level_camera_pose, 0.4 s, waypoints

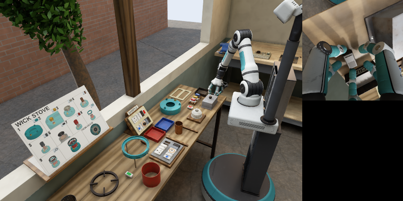R 520 1026 1658, -23 96 -12, -91 -17 37, 53, tips 0 -34 147, 33 -11 147, 20 28 147, -20 28 147, -33 -11 147. Base. Camera 1056, -3 54 84, 100 5 0
R630757664477596488409483537053t500500500i500500500m500500500r500500500l500500500 B500500500

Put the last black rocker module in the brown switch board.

R630757664477596488409483537044t500505500i495502500m497495500r503495500l505502500
